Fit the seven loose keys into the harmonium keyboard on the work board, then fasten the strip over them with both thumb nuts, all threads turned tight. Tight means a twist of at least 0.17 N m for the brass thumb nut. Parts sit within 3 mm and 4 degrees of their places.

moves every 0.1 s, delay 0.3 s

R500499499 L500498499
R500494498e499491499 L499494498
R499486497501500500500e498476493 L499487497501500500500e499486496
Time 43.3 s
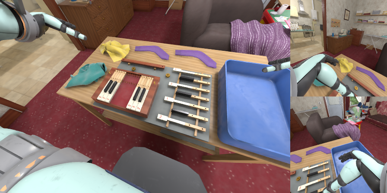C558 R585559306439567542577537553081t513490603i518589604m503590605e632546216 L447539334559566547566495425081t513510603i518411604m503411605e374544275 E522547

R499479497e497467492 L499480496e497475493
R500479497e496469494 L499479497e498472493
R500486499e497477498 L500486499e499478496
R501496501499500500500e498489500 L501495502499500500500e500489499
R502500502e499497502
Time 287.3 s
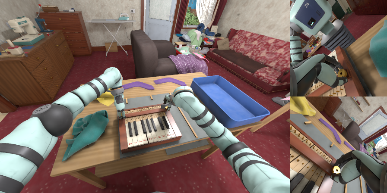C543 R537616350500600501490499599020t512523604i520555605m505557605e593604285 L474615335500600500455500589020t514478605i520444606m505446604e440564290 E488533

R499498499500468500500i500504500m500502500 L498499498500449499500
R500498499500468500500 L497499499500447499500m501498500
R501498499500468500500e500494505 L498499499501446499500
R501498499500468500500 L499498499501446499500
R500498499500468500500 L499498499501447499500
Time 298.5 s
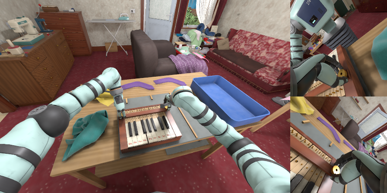C543 R538616350500600500492500600022t511522604i521556606m505557605e596600287 L473615335500600500449501586020t515479605i520444606m504448605e437565290 E488533

R500498499500450500500t501499500i500501500m501500500e506492502 L499499499500449499500t498500500i500499500
R501498500500453501500m500499500 L499499499500451499500
R501498500500470501500m500499500 L499498499500469499500
Lt499500500
hold
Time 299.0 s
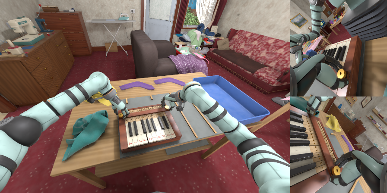C543 R538616350501600500428501569031t512518604i520561605m505562605e603596285 L473616335499600500405499532032t514483604i520439606m505439605e415571283 E488533

R500498499500500500500
hold
Rt501503500i500497500m500497500 Lt500497500i500504500m500502501
R499499498t501508500i500492500m500491500 L500499500t500491500i500510500m500508501
R499500498t500510500i500490500m500491500 L500500501t500488500i500507500m500512500
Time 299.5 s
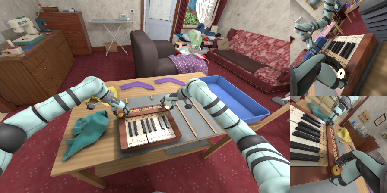C543 R538615350500600500412500548031t512517604i520561605m505561605e603594287 L473616335500600500400500505031t513483605i520439606m505438605e409572279 E488533

Rt501508498i499496499m500496498 Lt500495500i500507500m500506500
Rt502517495i499494498m500493496 Lt500501499i500502499m500506499
R500499498500501500500t503527488i498490496m499487493 L500499499t501487496i498509497m500505497
R500498499500504500500t503528488i498489496m499486494 L500499499500504500500t502475491i497514495m499510495
R499498499500516500500t503528487i498487495m499483493 L499499499500516500500t504466485i497517493m499513493
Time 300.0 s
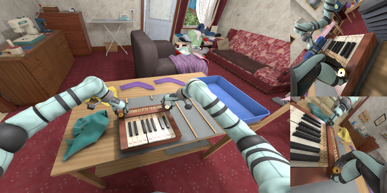C543 R538616350500600500412500548018t513524604i520554605m505556605e603594287 L473616336500600500400500505018t513477605i521445606m505447606e409572280 E488533

R498498499500528500500e500506496 L500499499500527500500t504468485m499512494
R499498500500533500500 L501499499500532500500i497519493
R499499500500534500500t507528487i498489496 L501499498500534500500
R499499501501534500500e490506502 L501499498501534500500t499470486i497521492m500509495
R500498501501534500500t513528487i498491497 L502499497501534500500
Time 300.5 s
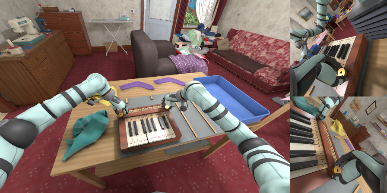C543 R538616350500600500430500571015t508526603i520551604m504556605e604595285 L473616336500600500406500533014t515475604i520445606m504450604e415571283 E488533

R500498501500534500500 L501499497500534501500t494471486m501507496
R502499502500532499500 L501499497500532501500t492470486i500522491m501505497
R502498501501520499500i498495498m500482492 L500499497501520501500
R502498501501508499500 L500499497501508501500
L499499497t490470486m500505498
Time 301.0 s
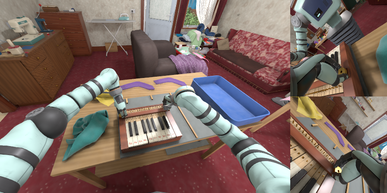C543 R537616350499600500485500599012t512527603i520547603m505556605e599598286 L475616336501600500444501583012t521474604i517444606m504453603e436567289 E488533

Rt501523489i498493497m498479490
R504498499t497511495i499495498m498485493 Lt493476490i499518494m500504498
R505497498t498497502i500497499m501498499 L497498495t496492498i500507499m500502499
R506496498t499491504i501499500m503506502 L495497494t501501500i500501500m500500499
R505496498499499499500t497490503i500500499m502507501 L495498494500500501500t501502500i500499500m500499499
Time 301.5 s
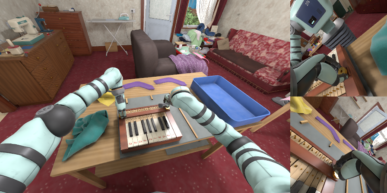C543 R537616351500600501497499600000t521543598i519547603m503550604e596599287 L475616336501600500454500589013t520473604i518444606m505452604e442565290 E488533

Rt495489503i500500499m501507501 L495498495500499501500i500499499m500499499
R502497497500497500500t494489503i500501499m501505500 L495498496500497500500t500502500i500498500m500498500
R502497497500493500500t493483505i500506501m500506500 L496498496500493500500t498505500i500495500m501493501
R502498497500485499500t488476507i500509502 L496498496501485501500t495507500i501494499m501489501
R502499497500475499500t486471507i500510502 L496498497501475501500t494505500i501498499m501488501
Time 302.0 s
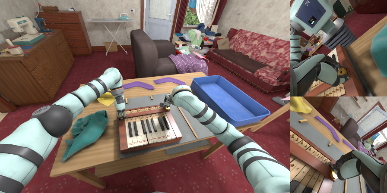C543 R538616351500600500496500600000t526540597i519548603m506556605e596598287 L474616335500600500453500588018t521476604i518442606m504450603e440565289 E488533

R502501497500462499500t483470505m499501500e515495493 L498498498500463500500t494502500m502490500e459508490
R504503498499452499500t482470503i500504501 L500498499500453500500i501502500m501497501
R502500500500448500500t491491500e506493501 L500499500500449499500m500501500
R501498500500452501500t501506500 L498498500500451498500t499500500m499503500
R499497499500470501500t505512501i500501500 L498498498500469498500t499500500
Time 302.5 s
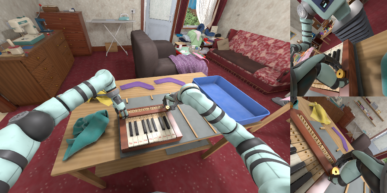C543 R539615351501600500451501587035t513512604i520559605m506562605e602596286 L474616335499600500418499557033t515482604i519438605m506436605e426568287 E488533

R499497499500489501500t505510500
hold
L500498499
hold
hold
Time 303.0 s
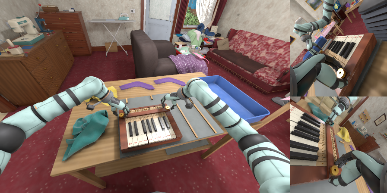C543 R539615351500600500412500548033t512516605i520561605m505562605e604593287 L473616335500600500400500505031t513482604i520439605m505438605e409572279 E488533

R499499496t500504500i500494500m500495501 L501499501t500495500i500505500m500505500
R499500494t500510500i500488500m500490501 L503499502t500489500i500511500m500510500
Rt500511500m500489500 L502499501t500489500i500511500m500511500
Rt500509500m500494499 Lt500497499i500502499m500501499
R500498499500501500500t500504498i500496498 Lt501486495i499506497m500502498
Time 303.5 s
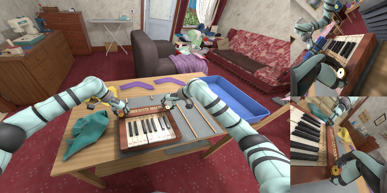C543 R539616350500600500412500548027t513519604i520558606m505559605e604593287 L474616336500600500400500505027t513480604i520441605m505441605e409572279 E488533

R500499499500504500500t501516494i499490496m499491496 L500499499500504500500t502474489i498512495m500507496
R500499499500516499500t503527488i497485494m499486493 L501499499500516500500t503471487i498515494m500510495
R500498499500527500500t504530486i497484493m499484492e500505495 L502498499500527500500t503471488i497518494m499510496
R500498499501532500500t504530487i497484494 L502498499500533500500t502472487
R500498500501534500500t506530487m499483492 L503498498501534500500t502472488i497519494
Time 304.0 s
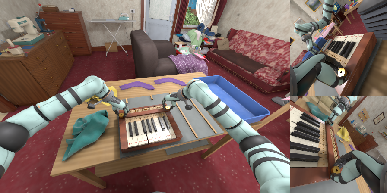C543 R539616350500600499415500553016t513524604i521552605m505554606e605593286 L474616336500600500401500511016t514475604i521444605m505448603e410572280 E488533

R500498500501534500500t509530487i497487495e491506503 L502499497501534500500t504473488i497521493
R500498500500534500500 L502499496500535501500
R501499500500534500500t514530486 L502499496500535501500i497521492m501503499
R501498500501532499500 L501499496500532501500
R501498500501521499500t519529487m498482491 L500499495501520501500t498472486m501500500
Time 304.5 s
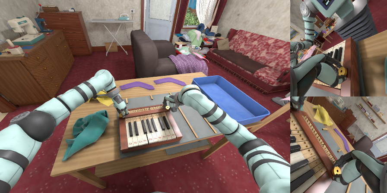C543 R538616349500600500461500592013t504525603i521548605m506554605e604596284 L475616336501600500425501566011t515473604i520444606m504454602e427569287 E488533

R502498500 L499499495501508501500
Rt522528488i497491496 Lt493471486m500498501
L498499496500501500500
Rt523527488m499483492
R502498500t523527488 Lt492472486i498522491m501498501
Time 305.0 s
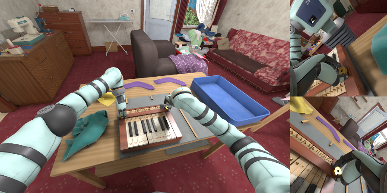C543 R538616349499600501497499600012t501526602i520547604m505554605e598598287 L475616336500600500453500588010t520473604i519443606m505457601e443565290 E488533

Rt513521493i498493497m499487494 L498499495t498479492i499517495m500498501
R504497500t505508499i499497499m500495499 L497498493t497492498i500506499m500499500
R505496499t498500500i500501500m500501500 L494498491t501500500i500499500m500499500
R505496499t499500500 L494498492t500501500i499498500m500498500
R503497498500500499500t498499499i499500499m500503500 L495498494500500501500i500498499m500497500
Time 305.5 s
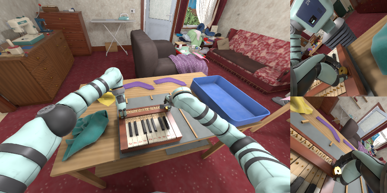C543 R538616349499600500496500600013t504525603i521547604m505554606e598598287 L475616336501600500453500588011t520474604i520443606m504457601e443565290 E488533

R501497497500497499500t499498499i499499499m500504500 L496498495500497500500t499502500i500498500m500496501
R499497497500493500500t501494500i499504499m500506500 L496497495500494500500t498506500i500495500m500489502
R499498498500485500500t505493501i499507499m500506500 L496497496500486500500t495508500i500494500m501482503
R500498498499475499500t507495502i498508500m500503500 L497498496500475500500t494506500i500498499m501479503
R500498498499463499500t507498501e513495494 L498499497500463500500t495503500i501502499m502485502
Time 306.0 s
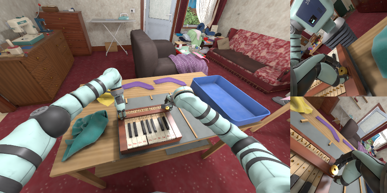C543 R539616349500600501494499600020t503523603i522554605m505557606e598597286 L474616334500600500450500587016t520476604i519440606m504456601e438566289 E488533

R500499499500453500500t505500501i499502501 L498499499500453500500t497500500m501497501e452511484
R500499500500449501500t503500500 L498499500500449499500m500503501
R500498500500452501500t502500500e498493507 L499498499501452499500
R500497499500470501500 L499498498501470498500
L499498498500490498500m500501500
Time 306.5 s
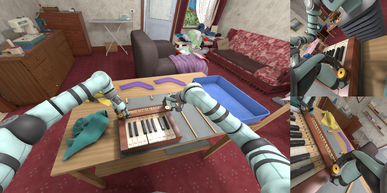C543 R539616350501600500435501576032t511517604i520562605m505561606e605594284 L474616335498600500408499540033t514483604i520438605m506436605e420570285 E488533

hold
R499499499500500500500
Rt500503500i500496500m500497500 Lt499498500i500502500m500503500
R497499498t500508500i500491500m500491500 L499499498t499492500i500507500m500508500
R495499497t500510500i500490500m500490500 Lt500489500i500511500m500511500
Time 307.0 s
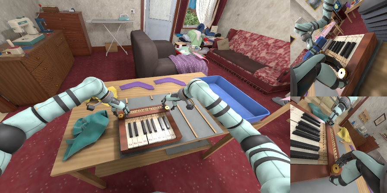C543 R539616350500600500412500548031t512517604i520561606m505561606e605592286 L473616335500600500400500505031t513482604i520439605m505439605e408572279 E488533

R496498497t501507499i500497499m500497499 Lt500494500i500506500m500502500
R498498498t502515495i499494497m500495496 Lt501493498i499502499m500502498
R499498498500501500500t504526489i498490495m500490494 Lt502481493i498508497m500507496
R499498498500504500500t504527487i498488495m500489494 L499499498500504500500t503470487i497514495m499513494
R498497498500515500500t505529487i498485495m499486494 L500498498500516500500t503472487m499511495
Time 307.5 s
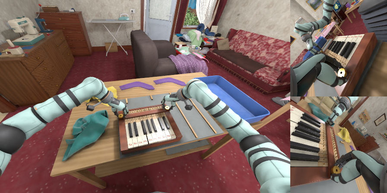C543 R538616349500600500412500548019t512523605i520555606m505555606e604593286 L473616334500600500400500505019t513477605i521444606m505446605e408572279 E488533

R497497498500527500500 L501498498500527500500t503471487i498516494m500512495
R498497499501533500500t507528488e498506498 L502499498500533500500i499517494
R498498499501534500500t511529487i498488496 L502499498501534500500t500472487m501510496
R498498499500535501500 L501499497501534500500
R499498500500535500500 L501499496500535500500t494471486m500506497
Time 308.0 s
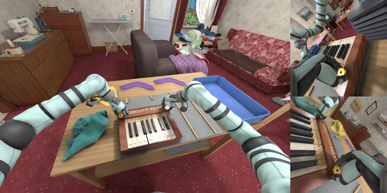C543 R538616349500600500429501571015t506525603i520552604m504554604e606593285 L473616334500600500405500533015t516474604i519444605m504450603e413572282 E488533

R500498501501535499500e483507508 L500499496500535500500
R500497500501532500500t512529487i498492497m500485494 L499498495500532501500t499472487i497517494m500502499
R500497500501520500500 L499498495501521501500
R501497500501508499500t517528487i497492497m500484493 Lt506475489i497521492m500502500
Lt509481491i498516494m499506497
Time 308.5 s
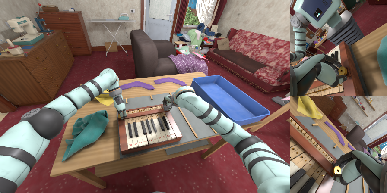C543 R537616349499600500485500599013t505526603i520549604m504555605e601596286 L474616334501600500443501582008t512471603i520444605m505456601e433567289 E488533

Li498516495m499508496
Rt513521492i498493497m500487494 L494498498t509484493
R503496500t505508498i499498499m500495498 L491497497t508492497i498510497m501503498
R504495500t500499500i500501500m500501500 L487496495t506508502i500499499m501493501
R504495500500501499500i500501500m500501500 Lt504519504i500492500m501486502
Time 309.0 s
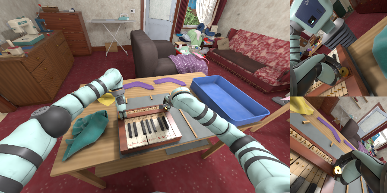C543 R536616349499600500496500600013t504527602i521549604m504556605e597597288 L475616334501600500454500589000t506461600i520448605m504455602e438566290 E488533

Rt500498500i499500500m500502500 L490497497500499500500t507520504i501492500m501486502
R500497498500498499500t500497500i499499499m500503500 L494498497500497500500t508519503i501493500
R500498499500494500500t501493500i499504499m500506500 L498498497500494500500t507510501i500497500
R501498499500485500500t505493501i499506500m501505500 L500498498500485500500t503502500
R501498499500475500500t506495501i498508500m501502500 L501499499500475500500t501498500i500501500
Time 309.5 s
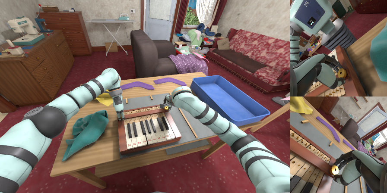C543 R538615349500600500496500600018t504525603i522554605m504557605e598597288 L472615333500600500453500588026t509479604i520440605m505441605e435566289 E488533

R500499498500463500500t506497502i499504501m501500500 L499499499500463500500
R500499498500454500500t504499501e512494495 L498498499500453500500e454510483
R500497499500450500500 L497498499500449499500
R499497499500452501500t502500500e497494507 L498498498501452499500
R500497500500470501500 L499498499501471498500
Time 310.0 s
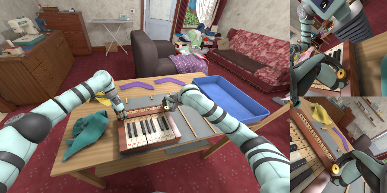C543 R538616349501600500451501587031t510518604i520562605m505561605e604594286 L472616333499600500418499557031t513483604i520439605m506439605e423570286 E488533

R500498500500490501500 L500498499500490498500
R500499499
R500498499500500500500
R499498499t500502500i500497500m500498500 Lt500498500i500502500m500502500
R497499498t500508500i500491500m500492500 L500499499t500492500i500508500m500508500
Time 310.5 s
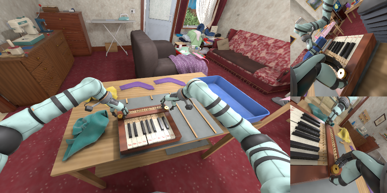C543 R538615350500600500412500548031t512518604i520561605m505561605e605591287 L472616333500600500400500505031t513483604i520439605m506439605e407572278 E488533

R496500497t500511500i500489500m500488500 L501500500t500489500i500512500m500511500
Rt501507499i499496499m500497499 Lt500496500i500504500m500503500
Rt502515495i498494497m500495497 Lt501492498i499503499m500502499
R499499498500501500500t504526488i498489495m500490494 L499499499500501500500t502480492i498508496m499506496
R499499499500504500500t504528487i498487495m500488494 L500499499500504500500t503470487i497514495m499512494
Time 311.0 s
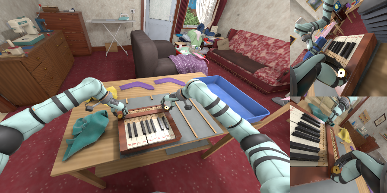C543 R537616349500600500412500548019t512523605i521554606m505555606e605592287 L473616334500600500400500505019t513477605i521445606m506447605e407573278 E488533

R499498499500516500500t504528487i498485495m500486494 L501498499501516500500t503472488i498515495
R498498499500528500500 L501498499501527500500t502472487i498517494m500512495
R498498499500533500500t503527488e498505498 L502498499500533500500
R500498500500533500500i498489496 L502498498500534500500i497517494m500511496
R500499500501533500500 L502499497500534500500t497472488m500509496
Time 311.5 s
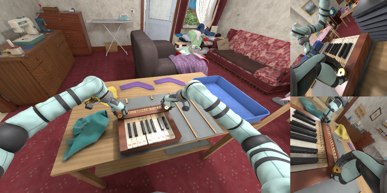C543 R537616349500600500422500562015t514526603i520553604m506555604e606592286 L472616334500600500402500521015t515474604i520445605m505448604e410572280 E488533

R500499501501534500500 L501499497500535501500t494473488
R501499501500535500500t509528487i499492497m497484493 L501499496500535501500t491473487m501505497
R502499501500532499500e480509510 L500499496500533500500t488473487i497518493m501504498
R502498501501520499500t515528488m497482492 L499499496501521500500
R501498501501508499500 L499499496501508501500t489473487
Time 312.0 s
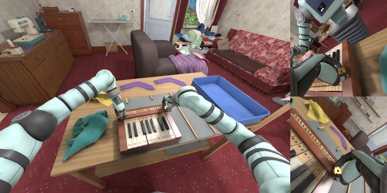C543 R536616349499600500473500596014t505526603i520549603m507556605e603594286 L473616334500600500433500575011t524473603i520444605m504454602e428568288 E488533

Rt517527488m501484493
Lm500503499
R502498501t513521493i498496499m500488495 Lt498479492i500514496m500502499
R503497501t505508499i499499500m499496499 L497497496t498492498i500505499m500501500
R504496500t500499500i500500499m499500500 L495496495t501500500i500499500m500499500
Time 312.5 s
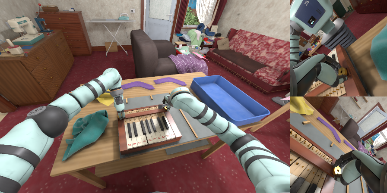C543 R536616349500600500496500600012t503527602i521548603m505556605e598596289 L474616334500600500453500588013t517475604i518445605m505453603e437566290 E488533

R504496500t500499500i500501500m499501500 L495496495t500501500m500499500
R504496500500500499500t500498500m499502500 L496497496500499500500t501501499i500498499m500499499
R502497499500497500500i499500500m499503500 L497497497500497500500t500501499i500498500m501499499
R499498498500494500500t502493500i500504499m500506500 L497497497500494500500t500505500i500494500m501493500
R499498498500485499500t505493501i499507500m501505500 L497498497500486500500t497506500i501495500m501490500
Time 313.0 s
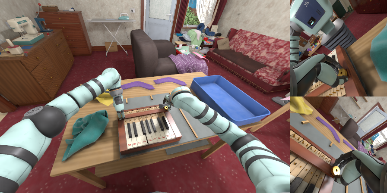C543 R537615349500600500497500600016t503525603i523552604m504556605e598596288 L473615333500600500453500588018t517477604i518443605m504450604e435566289 E488533

R500498498500475499500t507494501i499509500m502502500 L497498497500476500500t497504501i501497500m501489501
R500499498499463500500t507497501i498506501 L498499498500463499500t497502500i501501500
R500499499499453500500t505499501e512492495 L499499499500453499500t498500500m501498501e455511483
R500498500500449500500i499500501 L499499499500449499500i501501500m500501501
R501498500500452501500 L498498499500452499500
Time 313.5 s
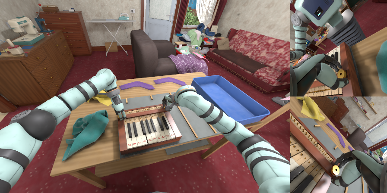C543 R537615349501600500467500594030t508518604i522560604m505562605e602594287 L472615333499600500429499571032t515483604i519438605m505439604e428568288 E488533

R500497499500470501500t501500500 L499497499500470499500
hold
L500499498501498499500
R500499499500500501500
hold
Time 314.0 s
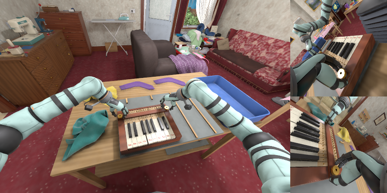C543 R538615349500600500412500548031t512517604i520561605m505561605e606590287 L472615333499600500400499505031t513483604i520439605m505438605e407572278 E488533

hold
R499498498t500502500i500497500m500498500 L500499500t499498500i500502500m500503500
R498499497t500508500i500491500m500492500 L501500502t499493500i500508500m500509500
Rt500511500i500489500m500489500 L501500501t499489500i500511500m500512500
Rt500510500i500494500m500490500 Lt500490500i500510500m500506499
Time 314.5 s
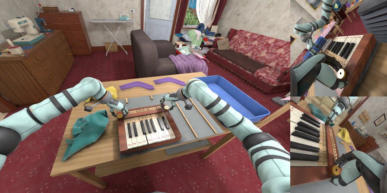C543 R537615349499600500412499548031t512517604i520561605m505561605e606590287 L472615333500600500400500505031t513483604i520439605m505439605e406572278 E488533

R500499499500501499500t501500500i499498500m500500499 L499499499500501500500t500501500i500501500m500503500
R500499499500504499500t501511496i498494497m500495497 L499499499500504500500t501490497i498506498m500504498
R500499499500516500500t502523491i498488495m499489494e499505497 L500499499500515500500t503479491i497512495m499510495
R500499499500528500500t503530486i497484493m499485493 L500499499500527500500t504470486i497517493m499514492
R499499499500532500500t503525489i498486495m499487494 L501499498500533500500t503472487m499513493
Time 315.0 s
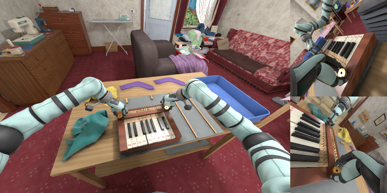C543 R537615349500600500413500549019t513523605i520554606m505556606e606590287 L473615334500600500400500506019t512477605i521444606m505447606e407572278 E488533

R499498500501533500500t503522491i498488496m500487495e495505500 L501499498500534500500t501472488i498520493
R500498501501534500500t505525490i498488496m500485494 L501499498500534501500t499472488m501511495
R501498501500534500500t507529487i498489496m500484493 L502499497500534501500t496473488
R501499501500534500500t509529487 L501499497500534501500
R502498501501533499500t512529487m498483492 L500499496501532500500t490472487m501505498
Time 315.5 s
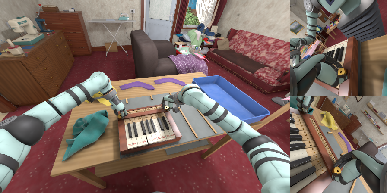C543 R536616349500600500450500586014t509525604i520549604m505555605e606592286 L473616334501600500417501556013t519474604i520444605m503452603e420571285 E488533

R502498500501521499500t514529487i497493497m496482492 L499498495501520500500
R502498500t516529487m496481491 Lt494473487i498521492m500501500
Rt518529487 L497498496500502501500
hold
Lt492473487i496519493m501499500
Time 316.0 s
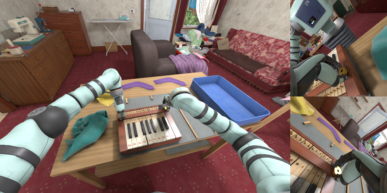C543 R536616349499600500496500600012t503527603i521546604m505556605e599595289 L474616334501600500453501588011t518474604i519444606m505457602e437566289 E488533

Rt514522492i498494497m499486494 Lt497480492i497514495m500499500
Rt506508498i499498499m500495498 Lt497493498i499505499
Rt500499500i500501500m500501500 Lt500501500i501500500
Rt500499500i500502500m500501500 Lt500501500i501499500m500499500
Rt501498500i500502500m500502500 Lt500502500i501498500m500497500
Rt501498500i500502500m500502500 Lt499502500i501498500
Rt503494501i501508501m500505500 Lt498505500i500495500m500490502
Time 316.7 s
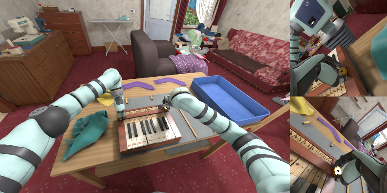C543 R536616349499600500496500600014t502525603i521547604m505557605e599595289 L474616334501600500454501589013t518476604i521443606m504457602e438566289 E488533

Rt507490501i499515501m500507500 Lt497508500i499493499m501483502
Rt508493502i499515501m500504500 Lt496506500i498496499m501479503
Rt507497501i498508501m500501500 Li499499499m502483501
Ri499501501m500499500 Lt497501500i499501500m501494501
Ri499498500 Lm500500501
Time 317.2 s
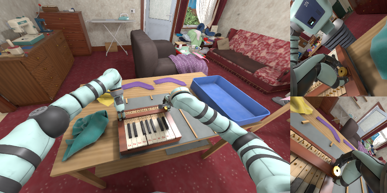C543 R536616349500600500497500600027t505519603i522556605m505562605e599594289 L473616334500600500454501589025t517481604i522438606m504449603e437566289 E488533

Rt501500500
Rt501500500 Li500501500m500502500
hold
hold
R499497499 L499497498
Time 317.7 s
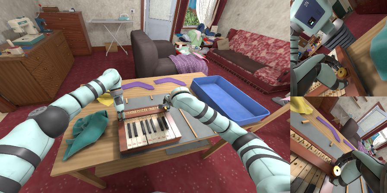C543 R536616349500600500497500600034t512516604i520562605m505563605e599594289 L473616334500600500454500589035t513484604i520437605m505436605e437566290 E488533

R499492499 L500492498
R500485498 L499483498501500500500
R501474497501499500500 L493470495502497500500
R505465496502496499500e504488507 L485461492503494499500
R516464490506488497500e519488494 L469464486507487498500
R527467485511480496500e535489477 L455472479511481497500
